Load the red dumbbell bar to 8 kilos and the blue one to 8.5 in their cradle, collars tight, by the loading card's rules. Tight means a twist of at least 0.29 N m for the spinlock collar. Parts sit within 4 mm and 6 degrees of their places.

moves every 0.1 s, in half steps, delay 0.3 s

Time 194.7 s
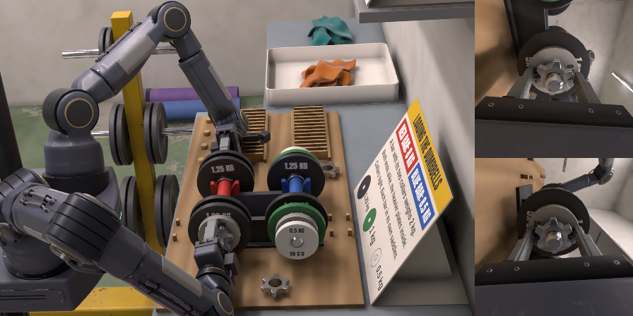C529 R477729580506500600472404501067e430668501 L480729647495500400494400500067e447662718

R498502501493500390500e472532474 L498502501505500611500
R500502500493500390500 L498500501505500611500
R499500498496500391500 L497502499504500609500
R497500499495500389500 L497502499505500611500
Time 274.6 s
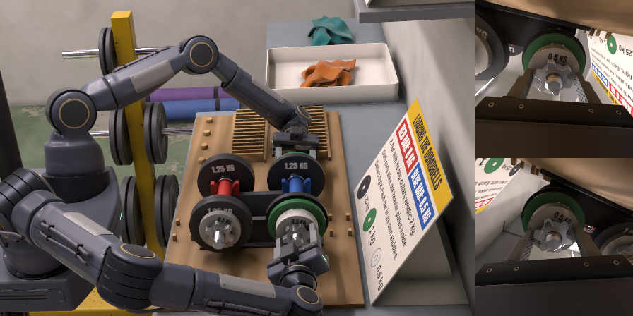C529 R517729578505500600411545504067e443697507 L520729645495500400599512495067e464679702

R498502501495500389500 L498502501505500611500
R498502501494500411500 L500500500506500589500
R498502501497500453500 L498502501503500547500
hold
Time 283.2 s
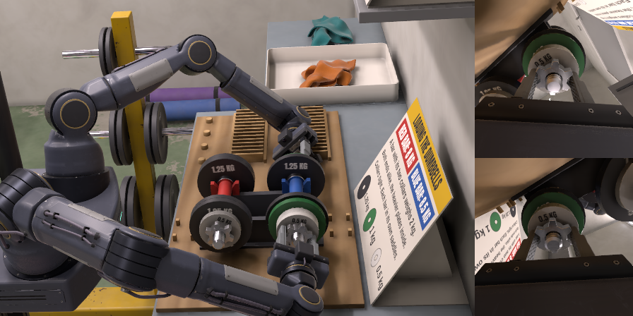C529 R517729578505500600408461504053e447690510 L520729644495500400573432497052e462680705

R501502502500500513500 L499498503499500485500
R501502502500500513500 L499498503499500485500
R501502502501500515500 L499498503499500485500
R501502502501500515500 L499498503499500485500
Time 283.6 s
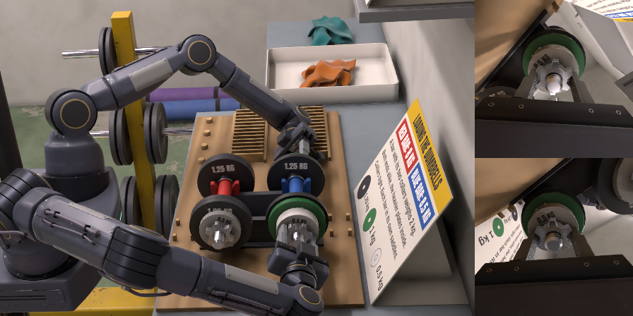C529 R517729578505500600413452504053e447689511 L520729644495500400566425497052e462680706

R501502502501500515500 L499498503499500485500
R501502502501500515500 L499498503499500485500
R501502502501500515500 L499498503499500485500
R501502502500500513500 L499498503499500485500
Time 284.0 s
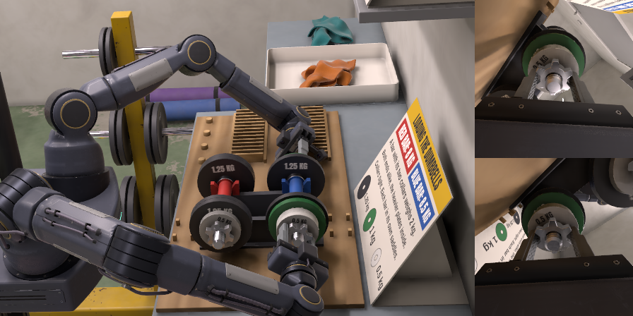C529 R517729578505500600417444504053e448689511 L520729644495500400559419497052e462680706

R501502502500500513500 L499498503499500485500
R500502500501502515500 L499498503499500485500
R498502501502500517500 L499498503499500485500
R498500501499500498500 L498500501500500500500
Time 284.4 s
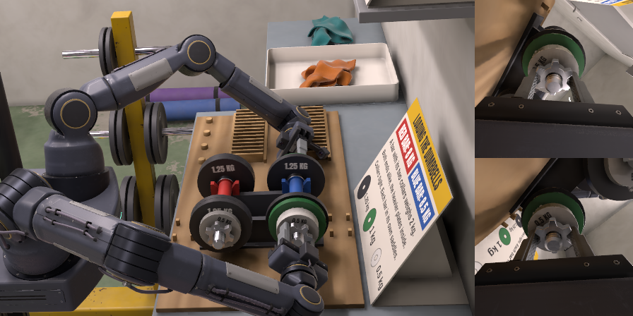C529 R517729578505500600424436504053e448688512 L520729644495500400550413498052e462681707

hold
R498500501500500496490
hold
hold
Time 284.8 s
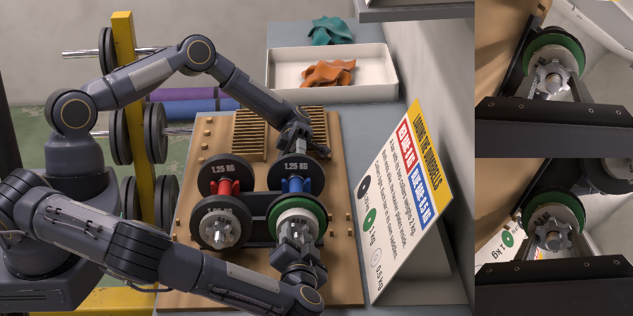C529 R517729578505500600427432504052e448688512 L520729644495500400545411498052e462681707

R498500501500500500500 L498500501500500500500
R498500501499500503500 L498500501499500498500
R498500501500500504500 L498500501500500496500
R498500501501500506500 L498500501499500494500
hold
hold
R498500501501500506515 L498500501499500494515
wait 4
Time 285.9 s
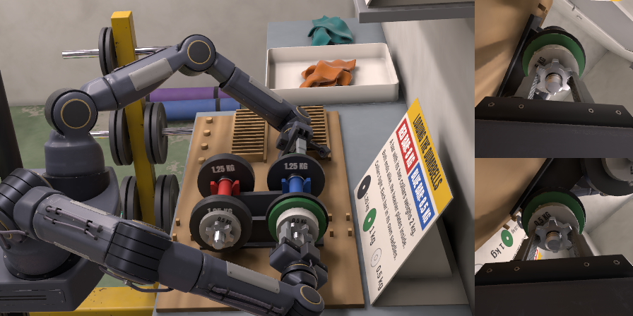C529 R517729578505500600427432504052e448688512 L520729644495500400545411498052e462681707

hold
R497502499500500496500 L497502499500500504500
R497502499498500474500 L498502501502500530500
R497502499497500448500 L498502501504500558500
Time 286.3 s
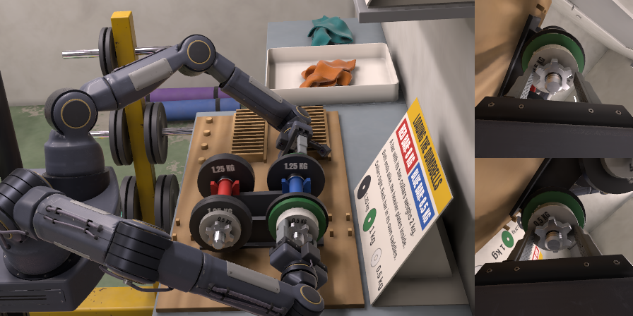C529 R517728579505500600428430503067e448688512 L520729644495500400543410498067e462681707

R497500499497500435500 L498500501504500576500
R497498499498500436500 L498500501503500579500
R497482495497500457500 L496502502504500581500
R497462490 L498498501504500572500
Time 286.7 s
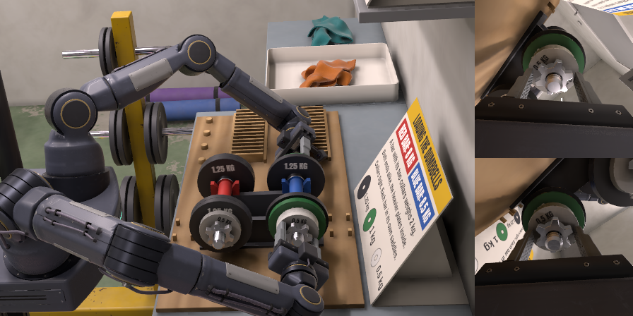C529 R517729578505500600414449504067e448689511 L520729644495500400565424497067e462680706

R498436483495500498500 L498480505502500546500
R496420478489500501500 L498462510501500520500
R494414470471500501500 L498436519504500505500
R494424465454500502500 L500422522513500498500
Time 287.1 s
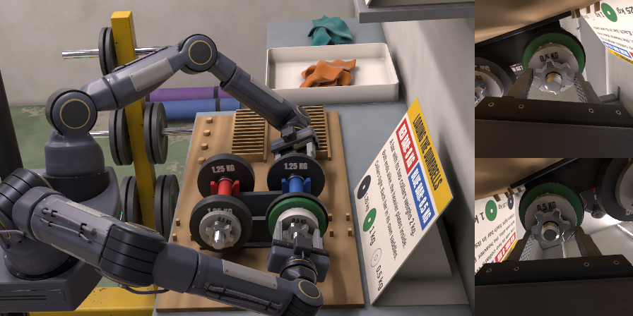C529 R517724577505501600404471505067e446687510 L520728644495500400595468496067e463679705

R495430462444500503500 L502416530530500497500
R496440464442502504500 L500424536546502498500
R497452470452502501500 L501432538556502497500
R498464477463500502500 L501440535558502496500
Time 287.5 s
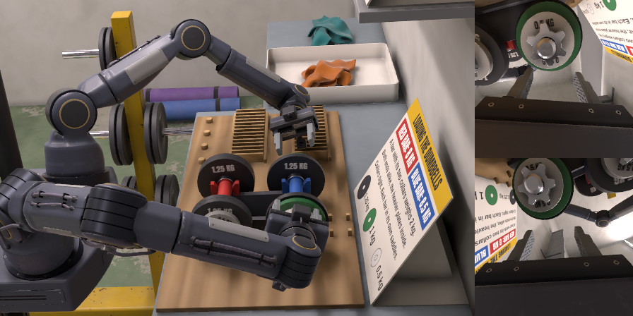C529 R516707570505524597405472512067e441668510 L520715648495506400596472494067e459669705

R498484487480500501500 L501452529549500496500
R498496496 L500466522537500498500
L498484514520500499500
R498500501500500500500 L498494505
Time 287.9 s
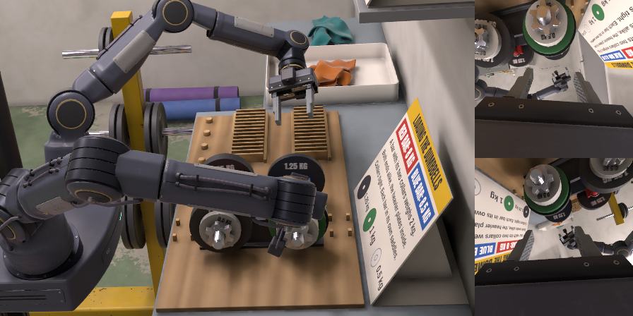C529 R516698565505551586405476520067e437651517 L521702655495539408595474484067e452650700

hold
hold
hold
hold
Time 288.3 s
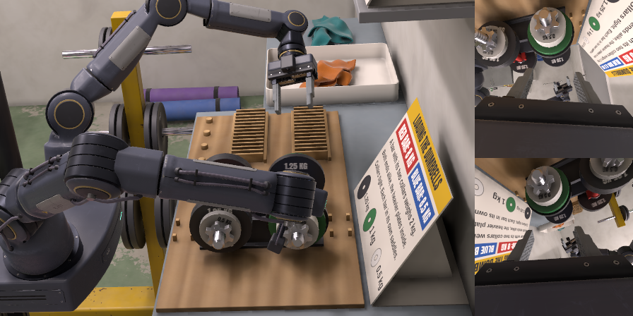C529 R516697565505554584405476521067e436649518 L521698658495554416595476480067e449644697

R496502500 L496502497
hold
hold
hold
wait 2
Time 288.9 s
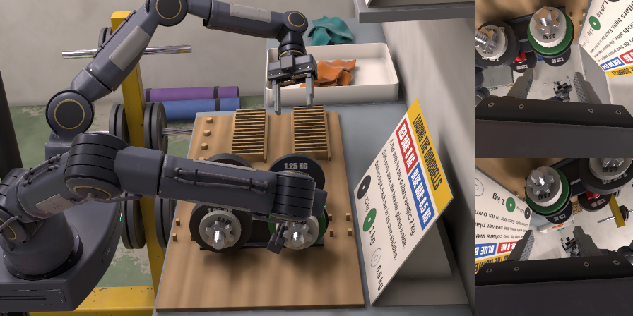C529 R516698565505554584405476521067e436649518 L521698658495554416595476480067e449644697

hold
hold
hold
hold
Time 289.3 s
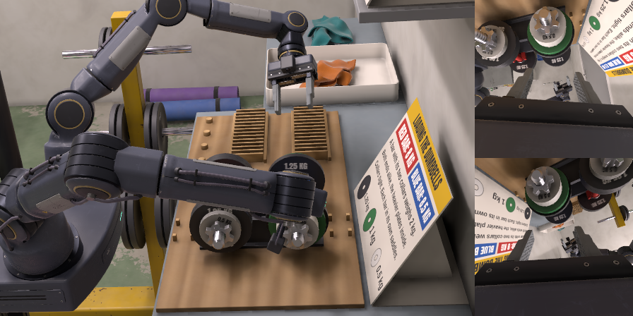C529 R516698565505554584405476521067e436649518 L521698658495554416595476480067e449644697

hold
hold
hold
hold
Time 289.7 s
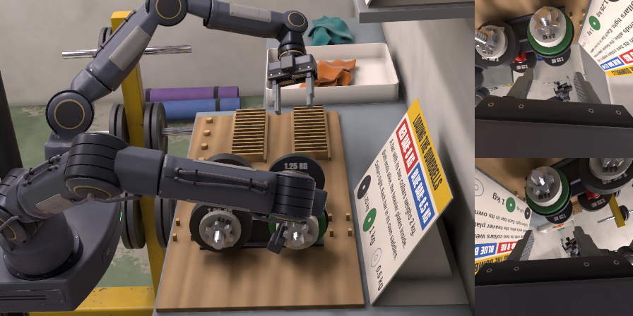C529 R516698565505554584405476521067e436649518 L521698658495554416595476480067e449644697

done
